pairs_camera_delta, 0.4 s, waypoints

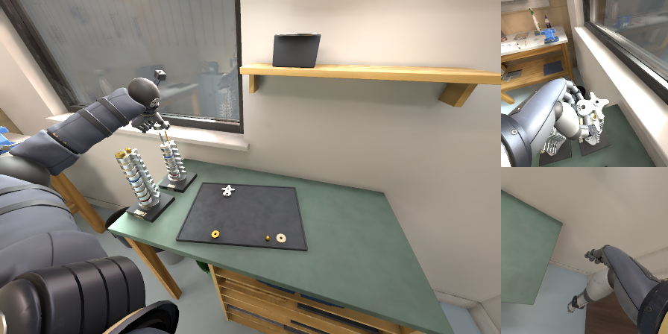R 545 144 269, 0 81 59, 51 -51 70, 96, tips 15 -12 123, 21 106 124, 4 106 125, -13 107 122, -28 104 102. L -358 -152 656, 13 40 91, 97 15 -21, 20, tips 16 -23 107, 17 -70 107, 7 -45 63, -10 -43 56, -22 -42 51. Base. Head 30 36. Camera 554, 0 -81 -59

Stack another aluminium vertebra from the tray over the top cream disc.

R: position x=+0 y=+0 z=+0 | L: position x=+1 y=+13 z=+8 rotation rx=+3.3 ry=-1.7 rz=-2.2 grip=-15 thumb thumb_x=+1 thumb_y=-11 thumb_z=-3 index index_x=+2 index_y=+11 index_z=-4 middle middle_x=+0 middle_y=+0 middle_z=+1 ring ring_x=+0 ring_y=+0 ring_z=+0 little little_x=+1 little_y=+1 little_z=+0 | base forward=+0 left=+0 turn_left=+0.0 | head pan=-0.1 tilt=+0.0
